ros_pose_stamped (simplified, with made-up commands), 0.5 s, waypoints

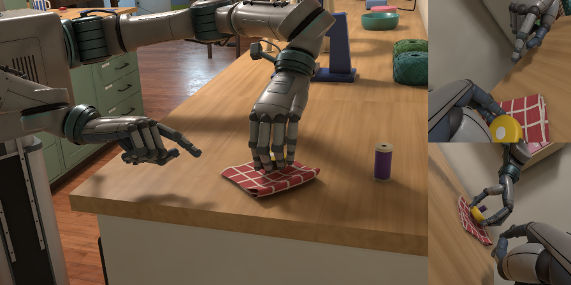R 543 70 29, 62 11 -78, 57 61 55, 0, tips 33 78 95, 29 110 116, 5 29 74, -8 26 68, -19 28 65. L 624 222 35, 0 -3 -100, -32 95 -3, 45, tips 15 -14 123, 22 -74 123, 3 -73 124, -13 -63 119, -28 -65 108. Camera 1128 -291 354, -72 58 -37, 64 76 -6
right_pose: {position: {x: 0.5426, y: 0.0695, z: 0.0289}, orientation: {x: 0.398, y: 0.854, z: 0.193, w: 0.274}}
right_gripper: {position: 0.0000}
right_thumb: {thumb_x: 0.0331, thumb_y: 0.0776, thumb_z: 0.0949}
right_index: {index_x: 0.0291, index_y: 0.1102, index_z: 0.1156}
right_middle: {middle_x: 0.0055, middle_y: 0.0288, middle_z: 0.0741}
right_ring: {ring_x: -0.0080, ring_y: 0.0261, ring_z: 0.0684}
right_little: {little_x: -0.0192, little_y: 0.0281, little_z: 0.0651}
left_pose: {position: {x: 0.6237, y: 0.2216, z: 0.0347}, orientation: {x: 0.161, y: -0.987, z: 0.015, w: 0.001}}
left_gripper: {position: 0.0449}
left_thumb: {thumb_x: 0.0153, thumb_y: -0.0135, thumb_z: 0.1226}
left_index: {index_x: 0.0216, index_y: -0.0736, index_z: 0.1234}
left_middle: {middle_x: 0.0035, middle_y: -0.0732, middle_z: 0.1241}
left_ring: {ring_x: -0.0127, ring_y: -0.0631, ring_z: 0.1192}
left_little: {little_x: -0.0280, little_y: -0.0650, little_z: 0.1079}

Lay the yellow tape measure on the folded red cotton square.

right_pose: {position: {x: 0.5425, y: 0.0696, z: 0.0289}, orientation: {x: 0.398, y: 0.854, z: 0.193, w: 0.274}}
right_thumb: {thumb_x: 0.0335, thumb_y: 0.0781, thumb_z: 0.0952}
right_index: {index_x: 0.0290, index_y: 0.1102, index_z: 0.1156}
right_middle: {middle_x: 0.0055, middle_y: 0.0286, middle_z: 0.0743}
right_ring: {ring_x: -0.0086, ring_y: 0.0262, ring_z: 0.0688}
right_little: {little_x: -0.0184, little_y: 0.0283, little_z: 0.0652}
left_pose: {position: {x: 0.6237, y: 0.2209, z: 0.0265}, orientation: {x: 0.161, y: -0.987, z: 0.014, w: 0.001}}
left_gripper: {position: 0.0299}
left_thumb: {thumb_x: 0.0154, thumb_y: -0.0252, thumb_z: 0.1203}
left_index: {index_x: 0.0204, index_y: -0.0650, index_z: 0.1223}
left_middle: {middle_x: 0.0037, middle_y: -0.0659, middle_z: 0.1222}
left_ring: {ring_x: -0.0127, ring_y: -0.0629, ring_z: 0.1191}
left_little: {little_x: -0.0280, little_y: -0.0649, little_z: 0.1080}
